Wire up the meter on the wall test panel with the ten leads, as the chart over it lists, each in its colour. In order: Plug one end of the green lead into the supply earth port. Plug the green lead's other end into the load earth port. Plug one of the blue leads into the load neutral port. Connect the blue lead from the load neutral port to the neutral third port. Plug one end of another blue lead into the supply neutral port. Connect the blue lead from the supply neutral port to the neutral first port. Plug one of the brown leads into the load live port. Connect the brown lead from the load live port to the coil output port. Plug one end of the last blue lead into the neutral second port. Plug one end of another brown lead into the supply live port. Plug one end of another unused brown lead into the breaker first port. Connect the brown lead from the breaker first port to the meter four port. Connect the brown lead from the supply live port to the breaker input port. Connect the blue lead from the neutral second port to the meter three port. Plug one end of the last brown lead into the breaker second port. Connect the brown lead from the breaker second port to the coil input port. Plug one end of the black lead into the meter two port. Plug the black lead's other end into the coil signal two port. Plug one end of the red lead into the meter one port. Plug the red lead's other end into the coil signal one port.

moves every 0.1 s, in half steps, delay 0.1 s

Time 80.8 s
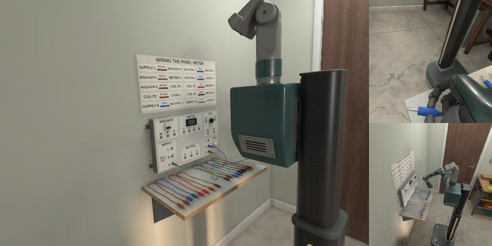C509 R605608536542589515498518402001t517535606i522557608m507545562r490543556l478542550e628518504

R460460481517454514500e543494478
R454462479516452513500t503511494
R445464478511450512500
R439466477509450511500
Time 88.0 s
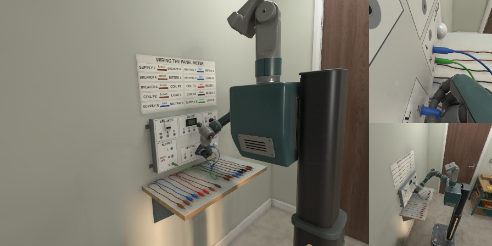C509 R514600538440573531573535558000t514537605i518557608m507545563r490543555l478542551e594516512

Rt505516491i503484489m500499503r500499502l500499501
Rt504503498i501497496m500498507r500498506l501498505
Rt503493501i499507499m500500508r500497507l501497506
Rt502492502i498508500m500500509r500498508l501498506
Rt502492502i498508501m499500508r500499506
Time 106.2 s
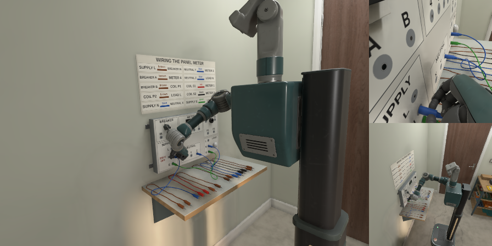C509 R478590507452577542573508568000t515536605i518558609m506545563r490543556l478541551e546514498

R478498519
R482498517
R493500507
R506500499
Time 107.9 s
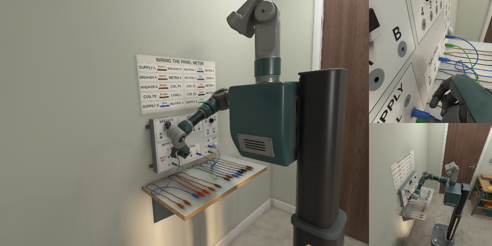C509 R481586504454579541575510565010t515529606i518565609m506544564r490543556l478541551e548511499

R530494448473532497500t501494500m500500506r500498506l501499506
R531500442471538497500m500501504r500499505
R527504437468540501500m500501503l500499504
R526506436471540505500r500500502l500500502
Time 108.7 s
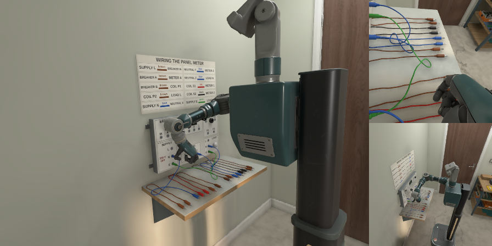C509 R493588479469591527595530508027t516518606i516576608m506544574r490540566l479539560e550517500

R509532439481548507500
R508536441486548503500
R506540444487548498500
R504542450486548493500
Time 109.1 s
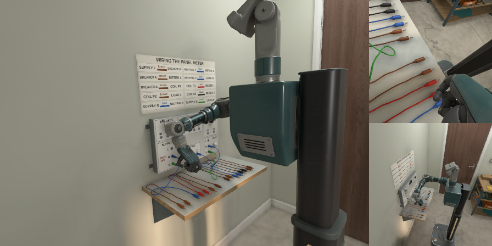C509 R496595466474593526589533470028t516518606i516576608m506544574r490540566l479539560e550524500

R502542461483544489500e502558489
R501542469480540487500
R502538479478536483500
R499532487477532485500
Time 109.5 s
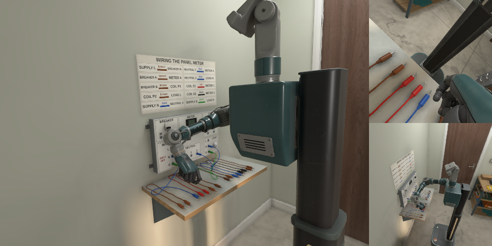C509 R497605457489597520576521438028t516518606i516577608m506544574r490540566l479539560e550535498

R498528492478524486500
R501520496482518488500
R499510497487510494500
hold
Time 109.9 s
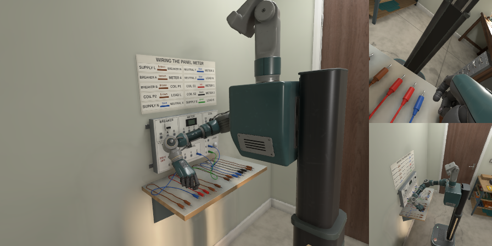C509 R497611455503600505563502423028t516518606i516577608m506544574r490540566l479539560e551543496

hold
hold
R509508497
R521516497500498500500
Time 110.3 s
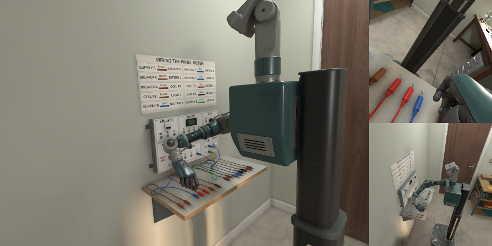C509 R497611455504600503562500422028t516518606i516577608m506544574r490540566l479539560e551544496

R527520496500496500500
R527520496499496502500
R526522498
R524520497499498502500
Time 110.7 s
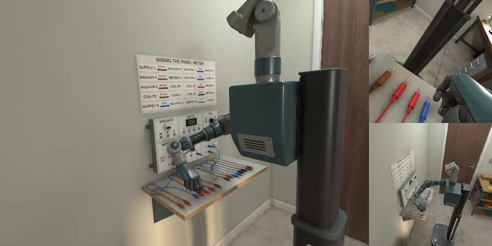C509 R502615455503600502564500423028t516518606i516577608m506544574r490540566l479539560e555546497

R516520498
R507518497
R501516498
R498512496
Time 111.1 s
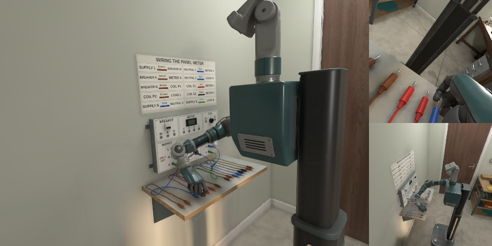C509 R506620455502600502564500423028t516518606i516577608m506544574r490540566l479539560e558548497

R494510491
R487506487
R480502482
R479498481t500502500i500497500
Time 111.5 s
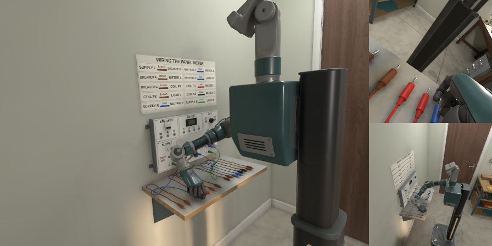C509 R505622454502600502564500424027t516518606i516576608m506544574r490540566l479539560e556549496

R489486488t501505500i501495500
R499474497i501495500
R503470499503506499500i501495500
R503472499507516497500i500495500
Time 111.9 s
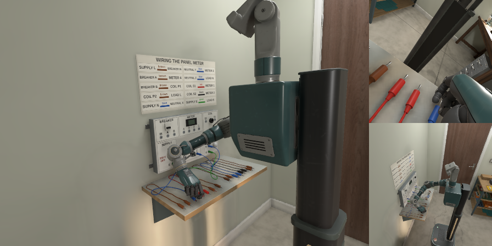C509 R502619452502600502564500424021t517522606i517572608m506544574r490540566l479539560e554548495

R499480497511528495500t500501500i500497500
R498486496512540493500t499499500i500497500
R498490496513546492500t500508498i501491497m500500498r500500498l500500498
R499490497511546491500t501503500i500500501m500500501r499500500l501500500
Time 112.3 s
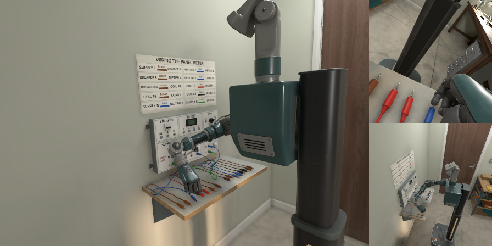C509 R502615452506599508548504412018t517523606i517567608m506544574r490540566l479539560e556546497

R501492496509546489500t501506498i501496498m500500499r500500499l500500499
R499494497507548490500t500499501i499505501m500500501r500500501l500500501
R497496501503548488500
R495498504498548484500i499504501
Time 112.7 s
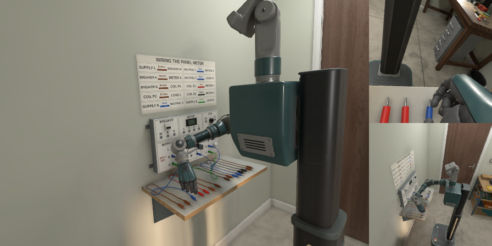C509 R503613452517598511515509401010t517529605i518564606m506544573r490540565l478539559e560545500

R489500509494546484500
R485500516490544486500
R488500514487538487500
R495502508486532488500
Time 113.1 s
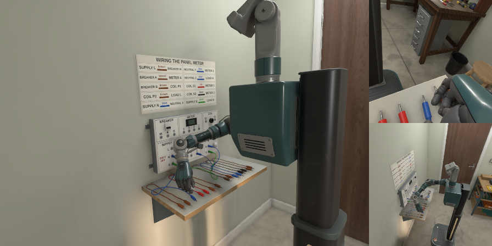C509 R501613454530595499481505402014t517527606i517568607m506544574r490540566l478539560e563546501

R498502503492518495500
R500500500
R499498497500500500500
hold
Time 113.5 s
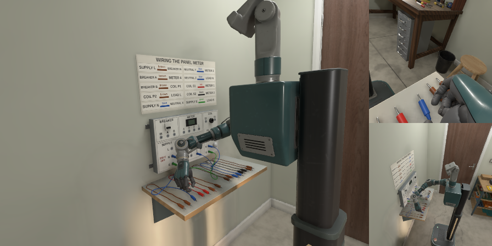C509 R500613455534593488466500406014t517527606i517568607m506544574r490540566l478539560e566548501

R501500496t500498500i500501500
R501506491499504494500
R503514485496506488500
R503518481494508484500
R503518478492510483500
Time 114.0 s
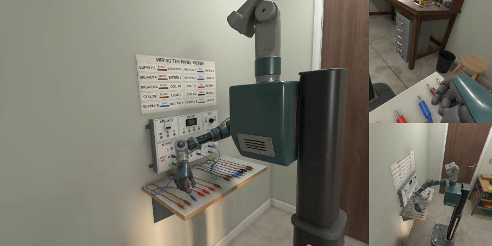C509 R501614453537592486464500407016t517525606i517569607m506544574r490540566l478539560e565549500

R503520481493508486500
R502520487495506489500
R501520491
R501518496
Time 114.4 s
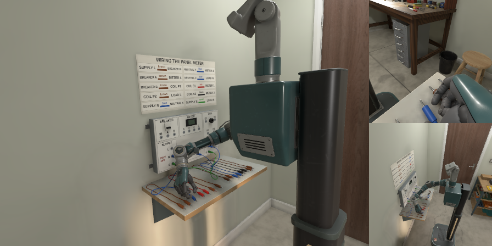C509 R502618450546586479458500409016t517525606i517569607m506544574r490540566l478539560e563553497

R499516497
R499512497t500503500i500497500
R499508497t500505500i500495500
hold
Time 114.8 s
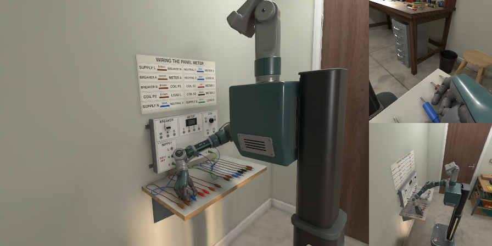C509 R502622449546586479458500409016t517525606i517568607m506544574r490540566l478539560e562554496

Rt500503500i501495500
Rt500502500i501495500
Rt500502500i501495500
Rt499503500i500495500
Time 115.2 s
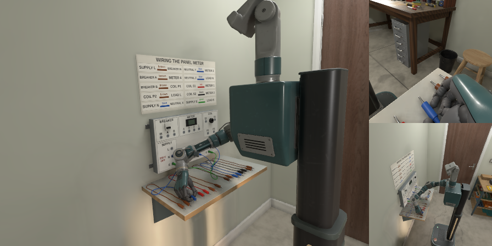C509 R502622449546586479458500409009t518529606i518562608m506544574r490540566l478539560e562554496

Rt499504500i500495500
Rt499502500i500498499
Rt500508496i501493495m500500498r500500498l501500498
R501502498t501514493i503487491m500500497r500500497
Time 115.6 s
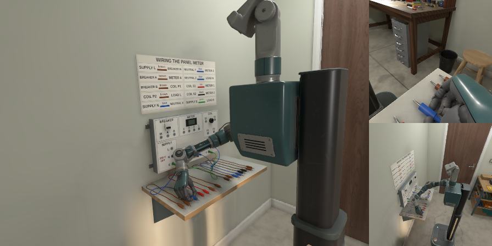C509 R501622449546586479458500409004t518532606i518558608m506544574r490540566l478539560e562554496

Rt502516492i503485491m500500497r500500497l501500497
Rt502510496i503488494m500500497r500500497
Rt501506498i501492496m500500497r500500497l501500497
Rm500500497r500500497
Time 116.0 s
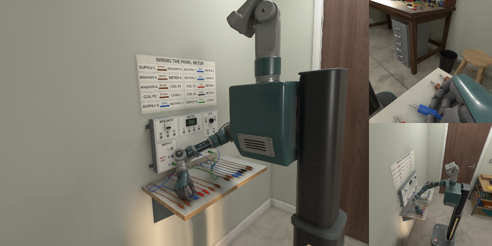C509 R502622449546586479458500409000t517535605i519557607m507544570r490540562l479539557e562554496

Rt501508497i502490495m500500497r500500497l500500498
Rt501505498i502492496m500500497r500501497l500500498
R499498497501500498500t501508496i502490494m500500497l500501498
R499490497t502513494i503486491m500500497
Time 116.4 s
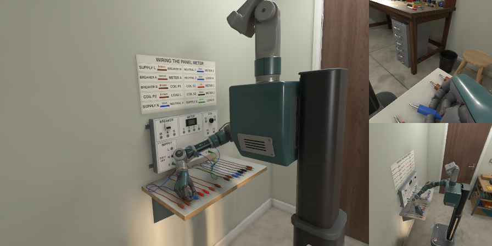C509 R502622449546586479458500409001t518535605i519557608m507544567r490540559l479539554e562554496

R501480496t502508497i502489494r499501498l500501499
R502472497502498501500m500501498l500501499
R502468497506494502500t502508496r500501499
R501466496512486500500i501489493r500502499l500501499
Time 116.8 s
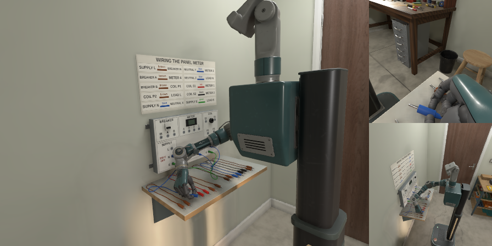C509 R502619449547586480459501409001t518535605i520557608m507544563r490541557l479541552e562552497

R501464496518478502500
R501464496523470505500t502510495i501488492
R503464499526462508500t502508496i502489493
R506462506526458508500t501510495i501488492
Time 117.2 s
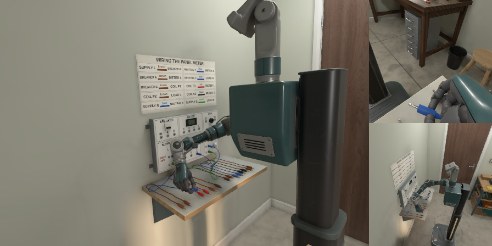C509 R502611450546589498473512404001t518535605i520557608m507545563r490543556l478542551e558545499

R507462512523456508500t502508496i499489492
R509464515518452509500t502510495i497488492
R510464521515452510500t503510495
R511466527515452510500t503509496i497489493
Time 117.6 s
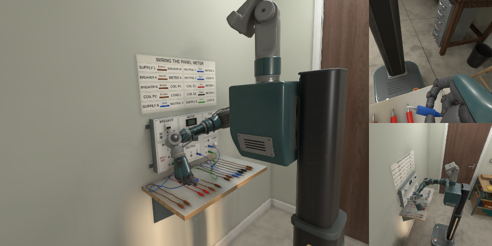C509 R503603454536589527504527404001t517535606i524556608m507545563r490543556l478542551e552536499

R513468530512450510500i499490493
R515470536509450508500i497489493
R514472540507450507500
R515476543507450504500t505509495i494490493
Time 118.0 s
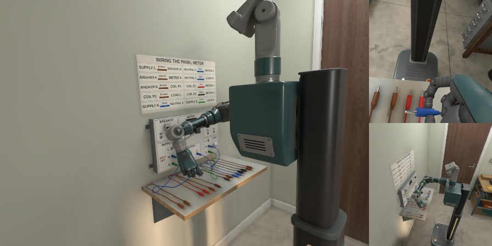C509 R505596462515588544536537414000t517535606i527555607m507545563r490543556l478542551e553528501

R515480546505448503500
R513484549503448502500
R514490552504450501500
R510492554506450499500
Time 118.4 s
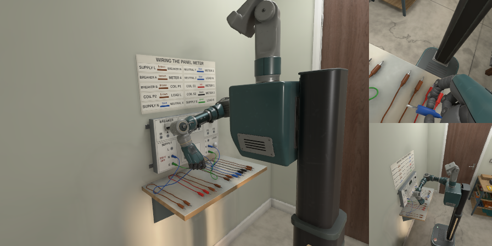C509 R507592473494587549565540436001t518535606i523556608m507545563r490543556l478542551e557522504

R508496553504448498500
R507500555505448496500
R504504555507450497500
R503506554509450497500
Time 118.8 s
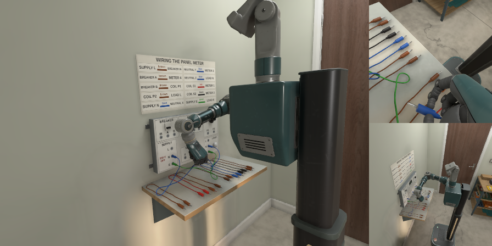C509 R508591485477586546585540466001t519534606i522556608m507545563r490543556l478542551e563518506

R500508555509450497500t504509496e522482507
R496514553509450497500t504510495i499488492e522484507
R494516553511450498500i498489492
R491518549513452499500
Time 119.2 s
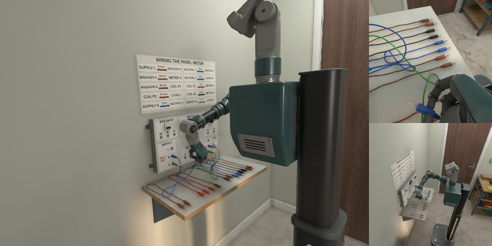C509 R508593498463584540592539503001t521534606i521556608m507545563r490543556l478542551e568515508

R488518547513454499500t501513494i501486491
R486518543512456500500t502515492i497483486
R485518538511460502500t502517491i498481485
R486516529511466502500t502519489i503482486
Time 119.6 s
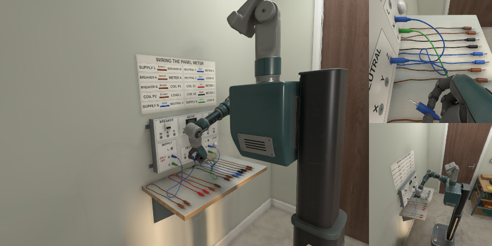C509 R505597508452582531585536538001t521535605i520556608m507545563r490543556l478542551e573514509

R487512523508472503500t502521488i505481486
R489510517505480503500t501521488
R492506512503486502500t501517492i504484489
R495502504t500512495i503488492m500501498r500501498l500501499
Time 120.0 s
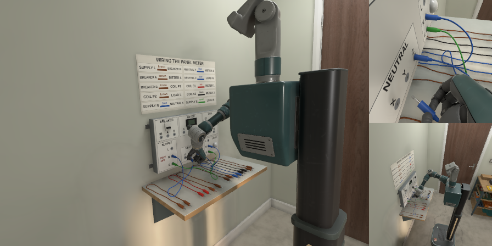C509 R502600514444579524574535557000t523535605i519556608m507545563r490543556l478542551e576515510

R498500499502498501500t499508497i502491494r500501499
Rm500500499
Rm500500501
hold
